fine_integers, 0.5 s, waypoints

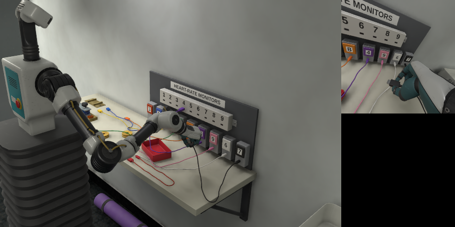R 493 -443 1018, 23 21 -95, 90 -43 12, 6, tips 16 32 124, 15 60 125, 7 45 63, -10 43 56, -22 42 51. Base. Camera -582 -1472 1829, 62 67 -41, 74 -67 1
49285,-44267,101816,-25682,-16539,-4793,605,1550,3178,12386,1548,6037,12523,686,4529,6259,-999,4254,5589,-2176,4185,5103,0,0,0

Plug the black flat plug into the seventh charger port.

52780,-40884,105840,-28321,-11591,-7034,0,1765,4940,11779,1853,4254,11817,682,4535,6259,-1004,4316,5522,-2138,4185,5105,-21,16,-1
